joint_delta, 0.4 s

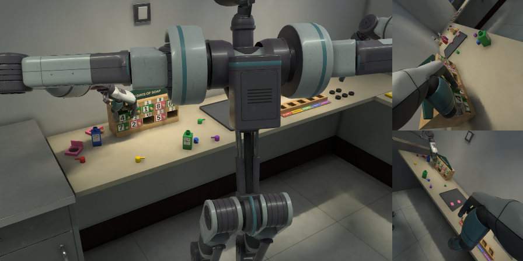R joints 87 116 -72 125 123 -56 -47, 386 -512 325, -1 0 -100, 67 74 0, 44, tips 21 13 153, 21 102 155, 9 54 93. L joints 102 90 -108 122 92 -31 -49, 518 386 118, 25 9 -96, -38 93 -1, 31, tips 23 -23 153, 22 -92 154, 9 -55 78. Torso joints 509. Camera -1004 349 897, 85 -16 -49, -18 -98 2

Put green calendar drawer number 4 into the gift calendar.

R500499500500500500500501t500499500i500500500m500500500 L499497501495502501498485t501471493i504528493m500500500
